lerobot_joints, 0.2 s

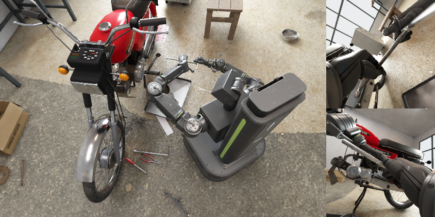R joints 25 42 -30 100 -45 23 124, 560 -108 331, 31 85 -42, 59 17 79, 0, tips 57 80 66, 19 38 54, 4 41 52, -10 35 39, -24 37 42. L joints 98 21 -102 96 42 -46 53, 607 -51 351, 43 -1 -90, -66 68 -32, 0, tips 10 -47 98, 17 -29 98, 5 -39 52, -8 -36 47, -18 -35 43. Torso joints 37. Base. Camera -277 491 1551, 45 -17 -88, -47 -88 -7
{"right_j1.pos": 25.1, "right_j2.pos": 42.0, "right_j3.pos": -30.1, "right_j4.pos": 100.0, "right_j5.pos": -45.0, "right_j6.pos": 23.1, "right_j7.pos": 124.3, "right_grip.pos": 0, "right_thumb_x.pos": 56.6, "right_thumb_y.pos": 79.9, "right_thumb_z.pos": 65.7, "right_index_x.pos": 18.8, "right_index_y.pos": 38.3, "right_index_z.pos": 54.4, "right_middle_x.pos": 4.0, "right_middle_y.pos": 41.5, "right_middle_z.pos": 52.5, "right_ring_x.pos": -10.4, "right_ring_y.pos": 35.5, "right_ring_z.pos": 39.4, "right_little_x.pos": -24.3, "right_little_y.pos": 37.0, "right_little_z.pos": 41.8, "left_j1.pos": 98.2, "left_j2.pos": 20.8, "left_j3.pos": -102.5, "left_j4.pos": 95.8, "left_j5.pos": 41.5, "left_j6.pos": -46.2, "left_j7.pos": 52.6, "left_grip.pos": 0, "left_thumb_x.pos": 9.6, "left_thumb_y.pos": -47.0, "left_thumb_z.pos": 97.7, "left_index_x.pos": 16.7, "left_index_y.pos": -29.4, "left_index_z.pos": 97.6, "left_middle_x.pos": 5.1, "left_middle_y.pos": -38.6, "left_middle_z.pos": 51.7, "left_ring_x.pos": -8.2, "left_ring_y.pos": -36.2, "left_ring_z.pos": 46.9, "left_little_x.pos": -18.2, "left_little_y.pos": -34.7, "left_little_z.pos": 42.9, "t1.pos": 36.9, "forward.pos": 0.0, "left.pos": 0.0, "turn_left.pos": 0.0}

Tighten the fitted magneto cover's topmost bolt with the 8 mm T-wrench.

{"right_j1.pos": 24.9, "right_j2.pos": 42.2, "right_j3.pos": -30.1, "right_j4.pos": 100.0, "right_j5.pos": -45.0, "right_j6.pos": 22.5, "right_j7.pos": 124.6, "right_grip.pos": 0, "right_thumb_x.pos": 54.3, "right_thumb_y.pos": 80.0, "right_thumb_z.pos": 67.4, "right_index_x.pos": 19.1, "right_index_y.pos": 39.4, "right_index_z.pos": 49.5, "right_middle_x.pos": 4.1, "right_middle_y.pos": 42.6, "right_middle_z.pos": 48.1, "right_ring_x.pos": -10.4, "right_ring_y.pos": 37.9, "right_ring_z.pos": 39.2, "right_little_x.pos": -24.8, "right_little_y.pos": 38.3, "right_little_z.pos": 41.8, "left_j1.pos": 98.2, "left_j2.pos": 21.2, "left_j3.pos": -102.4, "left_j4.pos": 96.0, "left_j5.pos": 41.5, "left_j6.pos": -45.8, "left_j7.pos": 52.5, "left_grip.pos": 0, "left_thumb_x.pos": 20.5, "left_thumb_y.pos": -72.7, "left_thumb_z.pos": 78.9, "left_index_x.pos": 25.5, "left_index_y.pos": -0.4, "left_index_z.pos": 64.5, "left_middle_x.pos": 5.2, "left_middle_y.pos": -37.8, "left_middle_z.pos": 52.7, "left_ring_x.pos": -8.4, "left_ring_y.pos": -35.7, "left_ring_z.pos": 46.4, "left_little_x.pos": -17.8, "left_little_y.pos": -34.2, "left_little_z.pos": 43.1, "t1.pos": 37.0, "forward.pos": -3.4, "left.pos": 20.2, "turn_left.pos": 4.4}
